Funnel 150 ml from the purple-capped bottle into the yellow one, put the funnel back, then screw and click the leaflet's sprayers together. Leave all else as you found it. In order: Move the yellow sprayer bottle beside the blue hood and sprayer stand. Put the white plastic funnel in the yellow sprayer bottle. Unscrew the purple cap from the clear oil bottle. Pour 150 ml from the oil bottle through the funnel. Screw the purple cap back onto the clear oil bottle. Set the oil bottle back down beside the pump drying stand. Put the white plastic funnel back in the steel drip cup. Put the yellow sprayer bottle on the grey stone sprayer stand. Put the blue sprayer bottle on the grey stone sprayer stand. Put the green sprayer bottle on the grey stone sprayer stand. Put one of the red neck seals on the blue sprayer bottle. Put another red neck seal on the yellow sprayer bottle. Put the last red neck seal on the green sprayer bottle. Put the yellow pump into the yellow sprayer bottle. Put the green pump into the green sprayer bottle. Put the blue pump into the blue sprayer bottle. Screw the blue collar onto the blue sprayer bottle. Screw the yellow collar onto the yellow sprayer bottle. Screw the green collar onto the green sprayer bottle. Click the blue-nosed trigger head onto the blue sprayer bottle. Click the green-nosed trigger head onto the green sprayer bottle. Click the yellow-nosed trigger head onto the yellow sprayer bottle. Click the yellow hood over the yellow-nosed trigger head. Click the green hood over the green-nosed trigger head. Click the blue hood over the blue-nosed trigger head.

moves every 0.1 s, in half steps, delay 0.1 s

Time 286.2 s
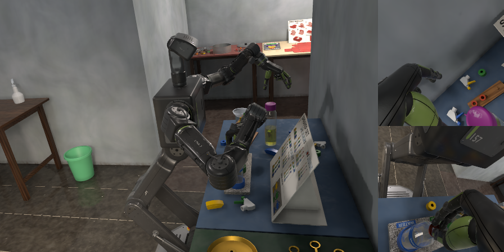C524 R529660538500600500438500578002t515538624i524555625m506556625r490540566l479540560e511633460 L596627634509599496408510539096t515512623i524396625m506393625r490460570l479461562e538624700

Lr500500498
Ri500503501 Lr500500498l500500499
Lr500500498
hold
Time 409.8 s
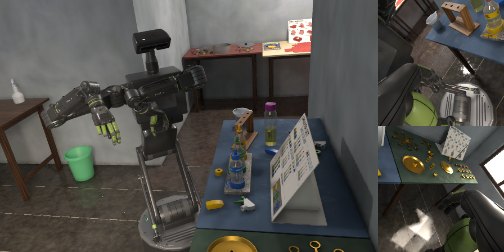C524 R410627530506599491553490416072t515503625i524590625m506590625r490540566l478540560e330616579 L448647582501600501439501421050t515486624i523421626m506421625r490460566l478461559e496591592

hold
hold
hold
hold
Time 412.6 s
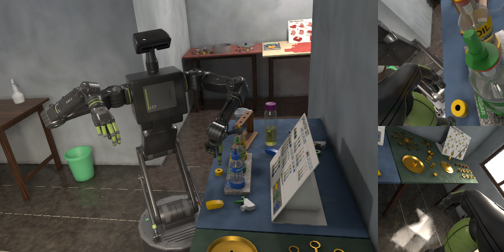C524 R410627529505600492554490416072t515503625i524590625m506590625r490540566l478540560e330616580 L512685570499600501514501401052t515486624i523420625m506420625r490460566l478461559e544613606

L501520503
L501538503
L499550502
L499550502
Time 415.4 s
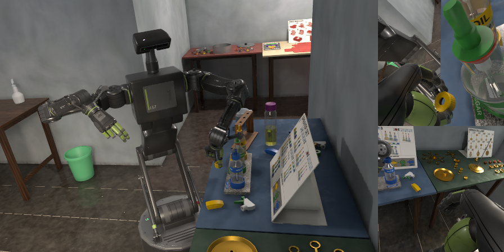C524 R414633549539589525559496420074t515502625i524591625m506591625r490540566l478540560e320615595 L513688570499600501519501402028t515475624i524432625m506431625r490460558l479459552e544616606

R547486569519500476500 L518378512500466500500r500499499l500499499e534440538
R567462561507508490500 L519374515500464500500e531436540
R586440554497512505500 L519370515502462501500e526442540
R596430547489518512500 L519376515502462501500r500498499e522448539
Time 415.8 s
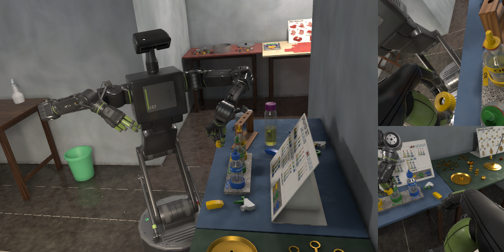C524 R425628564551579533558497418074t515502625i524591625m506591625r490540566l478540560e318614599 L516661573499600500543500410028t515475624i524432625m506431625r490459557l478458551e551603614

R602422543487520513500e622478344 L520382516502460501500e519448542
R602420546485520511500e652436357 L522394520502458501500
R604420550485520514500e671396385 L531420529500454500500
R605424552485520514500 L538448536500448500500
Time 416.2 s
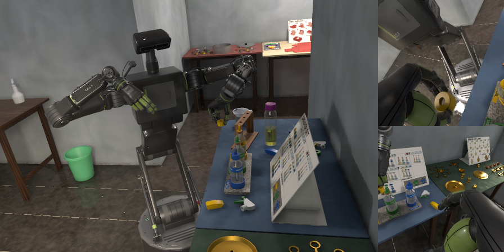C524 R446612572546587517546493412074t515502625i524591625m506591625r490540566l478540560e342610568 L521637576499600500568501427028t515475624i524432625m506431625r490457556l478458551e556592624

R602436553490520510500 L547476542500444500500
R597456552497516501500 L550492544500442500500
R590494549511512488500 L548504543500440500500
R583532549524510473500 L542508538500438500500e533520590
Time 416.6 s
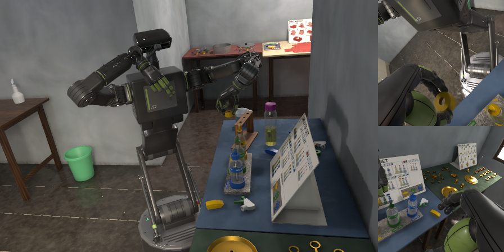C524 R468601583543590507534491407074t515502625i524591625m506591625r490540566l478540560e377586559 L531633585499600500592501462028t515475624i524432625m506431625r490457556l478458551e565592641

R576560548532508461500 L533516530502440501500e524522585
R575576546538506456500 L525524524500440500500e519526581
R575582546540506452500 L523528523500442500500
R575584549537506453500 L524528521500444500500
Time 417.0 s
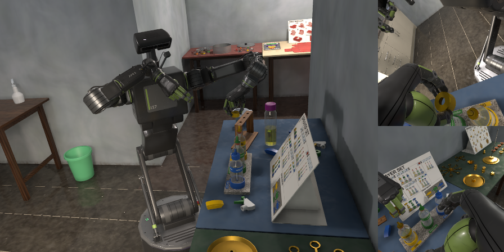C524 R487614594567570524528506404074t515502625i524591625m506591625r490540566l478540560e393594555 L538638591499600500600501507028t515475624i524432625m506431625r490457556l478458551e571597660

R572590547526504459500 L519524518500454500500
R567598541514502466500 L511518515500466500500
R558604528496502473500e556648524 L504508508500482500500
R549612517480504479500e541672543
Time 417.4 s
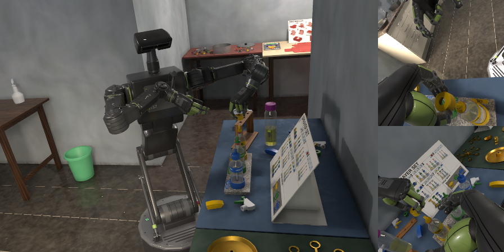C524 R503633604584544532529514405074t515502625i524591625m506591625r490540566l478540560e408618554 L542643595498600500593501537028t515475624i524432625m506431625r490457556l478458551e573604673

R547620513472504484500e520678562
R545620512469504486500e502662574
R545616509469506488500e497628575
R543608505474510489500e502598572
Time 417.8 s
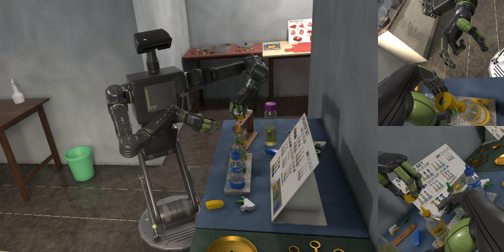C524 R515658606590538522527492404074t515502625i524591625m506591625r490540566l478540560e413654565 L542643595498600500593501538028t515475624i524432625m506431625r490457556l478458551e573604673

R538582494488520492500e518560558
R532554481503530495500e534538550
R529526469517536497500e539530549
R522508464526540498500e539526549
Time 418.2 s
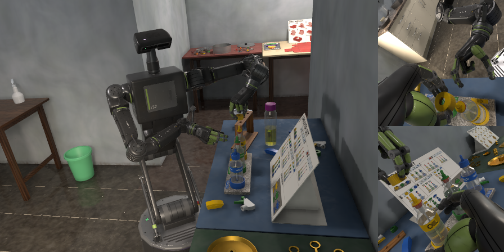C524 R524673604594534504510486401074t515502625i524591625m506591625r490540566l478540560e416669578 L542643595498600500593501538028t515475624i524432625m506431625r490457556l478458551e573604673

R513500470523532499500
R510498482513520499500
R511502491506510499500
R517504497
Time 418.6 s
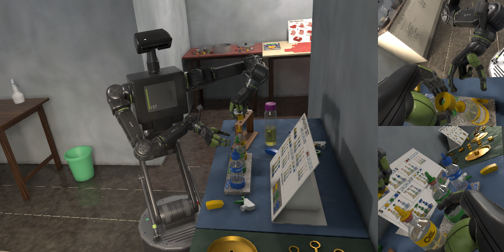C524 R528673598594533490490500401074t515502625i524591625m506591625r490540566l478540560e423673586 L542643595498600500593501538028t515475624i524432625m506431625r490457556l478458551e573604673

R527508496
R537512496 Lt503479494i498511497m501511496
R540514498e531490514
R538512497e533488513
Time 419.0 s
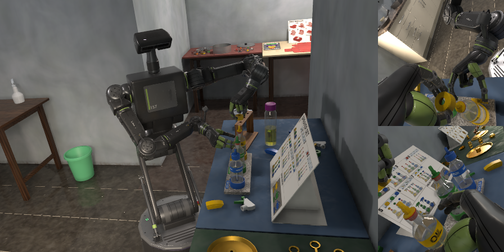C524 R535675597594533490489500401074t515502625i524591625m506591625r490540566l478540560e427672589 L542643595498600500593501538028t515475624i524432625m506431625r490457556l478458551e573604673

R531510497e525490513
R520506499e519494511
R509502501
hold
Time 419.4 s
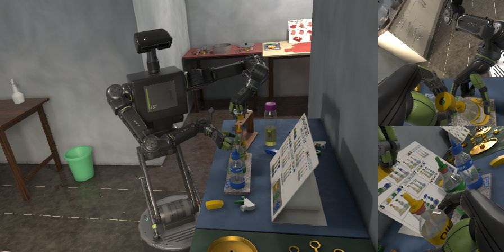C524 R541678596594533490489500401074t515502625i524591625m506591625r490540566l478540560e432670591 L542643595498600500593501538028t516475624i524432625m507431625r490457556l478458551e573604673

hold
hold
hold
hold
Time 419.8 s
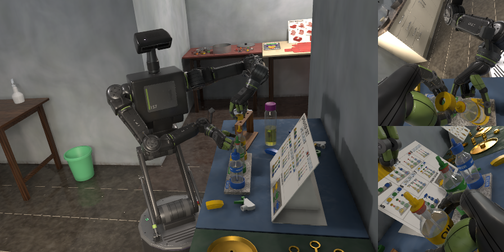C524 R542678596594533490489500401074t515502625i524591625m506591625r490540566l478540560e432670592 L542643595498600500593501538028t516475624i524432625m507431625r490457556l478458551e573604673

R494498498 L494496501
R492496497 L493496500
hold
hold
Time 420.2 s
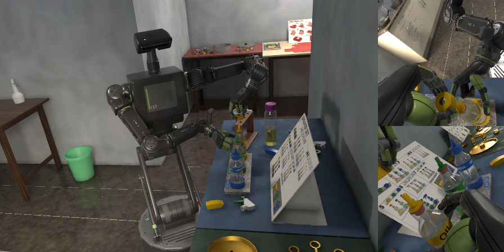C524 R541678596594533490489500401074t515502625i524591625m506591625r490540566l478540560e432670591 L542643594498600500593501538028t516475624i524432625m507431625r490457556l478458551e573604673

hold
Rt500504500i500494500m500494500 L499506502t502475492i498513496m499513495
Rt500511500i500488500m500488500e499508512 L497512501498500499500t503468488i498517495m499516493
Ri500488500m500488500 L496518502
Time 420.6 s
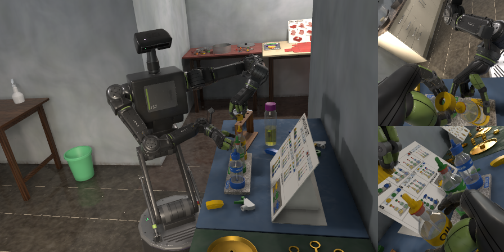C524 R541678596594533490489500401068t515504625i524587625m506588625r490540566l478540560e432670591 L542644594498600500593501538028t516475624i524432625m507431625r490457556l478458551e573604673

Rt500510500i500489500m500489500 L496520502t503466487i497518495m499517493
Rt500508500i500495500m500495500 L496522502501500498500
Rt500503500i499498500 L497522501
Rt501517498i499492499m500492498r500501498l501500498 L497520501
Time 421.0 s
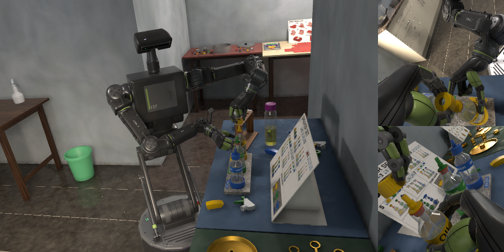C524 R541678596594533490489500401050t515513625i524578626m506578626r490540566l478540560e431672592 L542649594499600500593500538028t516475624i523433625m507432624r490457556l478458551e573605673

Rt502531493i498485497m500486495r500500497 L497514501t503467488i499517495m499516494
Rt503535491i498483497m500484495r500500497l501500497 L499508502t503468488i499516495m499515494
Rt503536489i498480495m499481494r500500497 Lt502469489
Rt503536490r500500497l501500498 Lt502471490i498515496m500514495
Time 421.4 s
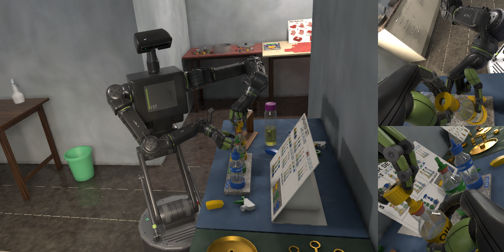C524 R541678596594533490489500401047t515515625i523577625m506577625r490540563l479540557e431672592 L542652594499600500593500538027t516475624i524433625m506432624r490457556l478458551e573606673

Rt503534491i499480496r500500497l500500498 Lt502472490
Rt503531493i499483497m500483496r500500497l500500498 Lt503474491i498513496m500513495
Rt502527494i499485498m500486497l500500498 L494500501t503475492
Rt501523495i499488498m500488497r500501497l500501498 L493504500i498512496m499512495
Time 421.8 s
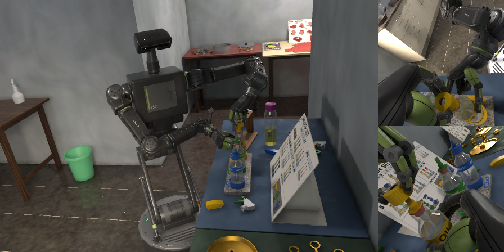C524 R541678596594533490489500401047t515514625i524576625m506576625r490540559l479540554e431672592 L542652594499600500593501538028t515475624i524433626m507432625r490457556l478458551e573606673

Rt501519497i499490499m500490498l500501498 L494508498m499512496
Rt501516498i499491499m500491498l500501498 L496510499498500499500t502474491i498513496m499513495
Rt501516498r499501499 L497510501t503472491i497514496m499514495
Rt501517497i499491498l500501499 L498508503t503471490i497515496
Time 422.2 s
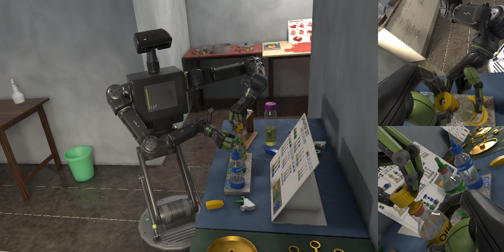C524 R541678596594533490489500401048t515513625i524576626m506576625r490541557l478541552e431672592 L541654594500600500593500538028t515475624i524433625m507432625r490457556l478458551e573606673

Rt502522496i499489498m500489497r499502499 L498508503t503470489i498516495m499515494
Rt502526495i499487498m500487497 L497508501
Rt502530494i498485497m499486496 L497510501
Rt502530493 L497510501
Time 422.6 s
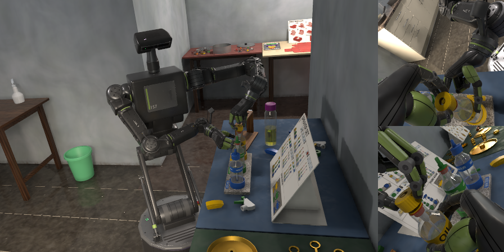C524 R541678596594533490489500401047t515514624i524576626m507576625r490543556l478542551e431672592 L541657594500600500593500538027t516475624i524433625m506432625r490457556l478458551e573607673

L496508502
Rt503529494m500486496 L498508503
Rt503527494i499486497 L497498501
L497494501
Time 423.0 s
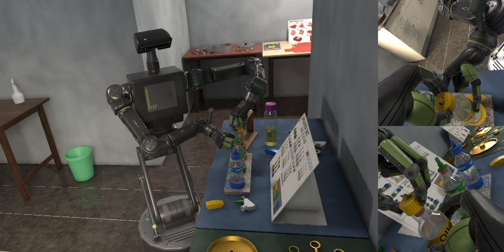C524 R541678596594533490489500401047t515514624i523576626m506576625r490543556l478542551e431672592 L541659594500600499592501538027t515474624i524433625m506432625r490457556l478458551e573608673

hold
hold
hold
hold
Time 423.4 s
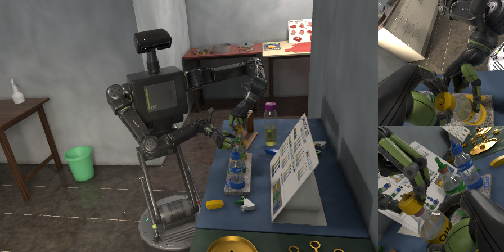C524 R541678596594533490489500401047t515514624i524576626m506576625r490543556l478542551e431672592 L541658594500600500593500538027t515475624i524433625m506432625r490457556l478458551e573608673

Rt502525496i499487498m500488497
Rt502523496i499488498 L499498502500510500500t504471490i497515495
Rt501522496i499489498m500489497 L499498502500526500500
Rt501521497m499490498 L497500501500544500500
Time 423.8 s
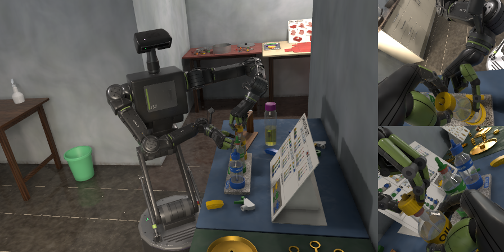C524 R541678596594533490489500401047t515513624i524576626m507576625r490543556l478542551e431672592 L541658594499600500594501533028t516475624i524433625m506432625r490457556l478458551e573607673

L496502499501556498500
Rt502523496m499489497 L496500499501552498500
Rt502525495i499488498m500488497 L497500501500540500500
Rt502526495 L498500503500524500500t502470489
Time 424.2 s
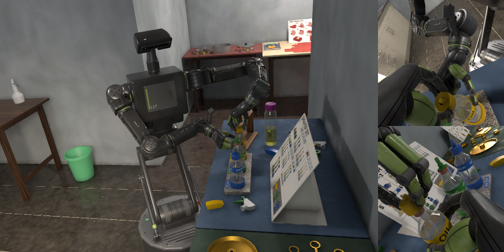C524 R541678596594533490489500401047t515513624i524576626m506576625r490543556l478542551e431672592 L541658594500600500600500496028t517475624i523433625m506432625r490457556l478458551e573606663

Rt502527495i499487498 L498500503
hold
hold
Rt502525495 Lt500481495i499510498m500509497
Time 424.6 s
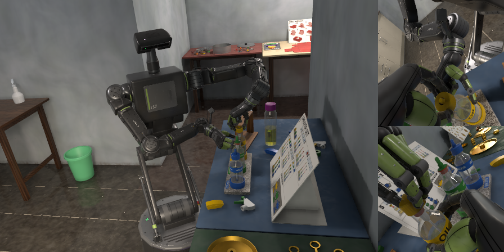C524 R541678596594533490489500401047t515514624i524576626m506576625r490543556l478542551e431672592 L541658594499600500599501489028t517475624i523433625m506432625r490457556l478458551e573605660

Lt500497500i500502500m500502500
Lt500502500i500498500m500498500
L499500502500500500500t500503500i500496500m500496500
Lt500508500i500492500m500492500r500501501l500501501
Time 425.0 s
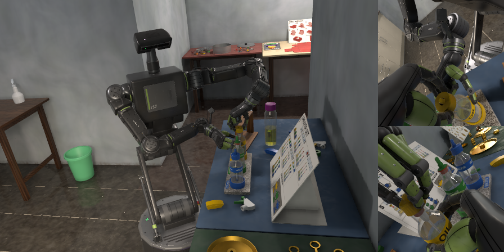C524 R541678596594533490489500401047t515514624i524576626m506576625r490543556l478542551e431672592 L541659594499600500599500489032t516477624i524431625m506430625r490457556l478458551e573605660

Rt502524496i498488498 Lt500511500i500488500m500489500r500501502l500500503
Lt499507500i500493500m500493500r500502506l500501504
Lr500501504l501502506
hold
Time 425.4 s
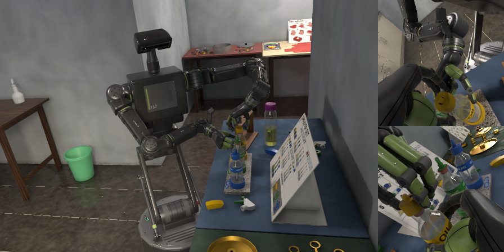C524 R541678596594533490489500401047t515514624i524576626m506576625r490543556l478542551e431672592 L541659594499600500599501489051t516486624i524420626m506420625r490459560l478459555e573605660

Lm500501500r500502503l500500502
L497496501500492500500r500502503l500500502
L497496501500474500500r500501503
L499498502500450500500
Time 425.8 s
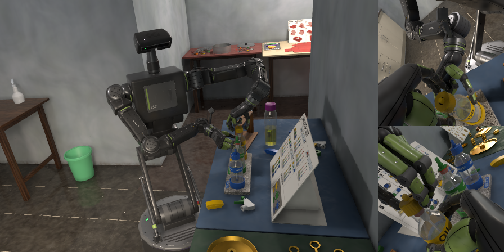C524 R541678596594533490489500401047t515514624i524576626m506576625r490543556l478542551e431672592 L541659594499600500600501494051t515486624i524420626m506421625r490461564l478460559e573605661

L498498503500426500500r500499501l501501501
L498498503500412500500r500499501
L498498503500406500500r500499501
L499496502500404500500
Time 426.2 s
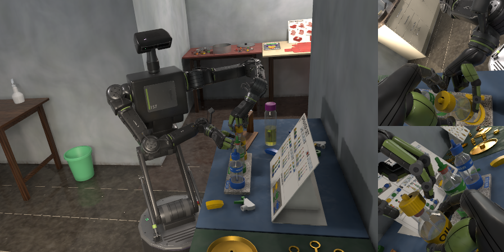C524 R541678596594533490489500401047t515514624i524576626m506576625r490543556l478542551e431672592 L541659594500600501587500549051t515486624i524420626m506421625r490460565l479461560e573609674

L497496501500406500500
L494496501500410500500
L494496501498414499500
L496498502498416499500
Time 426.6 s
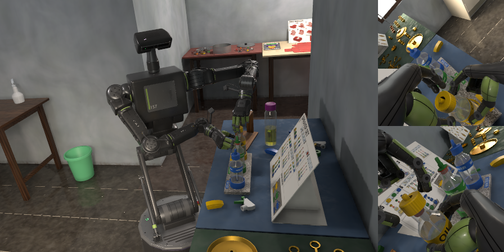C524 R541678596594533490489500401047t515514624i524576626m506576625r490543556l478542551e431672592 L541659594500600501537499593051t515486624i524420626m506421625r490460566l479461560e571614687

L497498501500428500500
L498496499500444500500
L498498499498468499500
L497498501
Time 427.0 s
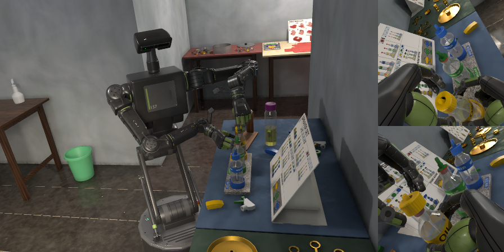C524 R541678596594533490489500401047t515514624i524576626m506576625r490543556l478542551e431672592 L541659594500600501489499599051t515486624i524420626m506421625r490460566l479461560e571614687

L497498501500498500500
hold
hold
hold
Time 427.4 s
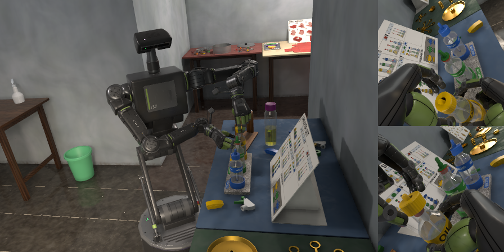C524 R541678596594533490489500401047t515514624i524576626m506576625r490543556l478542551e431672592 L541659594500600500487500599051t515486624i524420626m506421625r490460566l479461560e571614687

hold
L495498504t500489500i500511500m500511500
L492498504t500488500i500512500m500512500
Lt500488500i500512500m500512500
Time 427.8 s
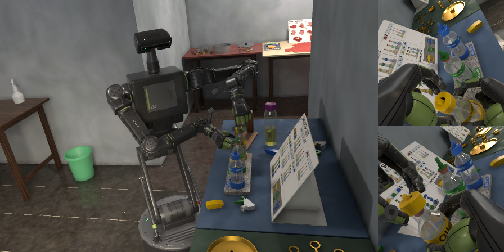C524 R541678596594533490489500401047t515514624i524576626m506576625r490543556l478542551e431672592 L541659594500600500487500599040t515481625i524426626m506427625r490460566l479461560e571614687

Lt500496500m500505500
Lt500494499i500503499m500503499l500500499
Lt502480494i499509497m500508496r500500498l500500498
Lt503468488i498514495m499514493r500500497l500500497
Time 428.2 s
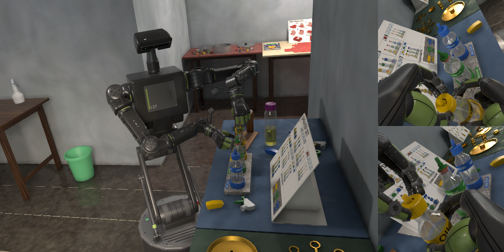C524 R541678596594533490489500401047t515514624i524576626m506576625r490543556l478542551e431672592 L541659594500600500487500599030t515477625i524432626m506432626r490460566l479461560e571614687

Lt503468488i498516495m499515494l501500497
Lt503466487i497519494m500518493r500500497
L497498501500504500500r500500497l501499497
L499498502500522500500t503467487
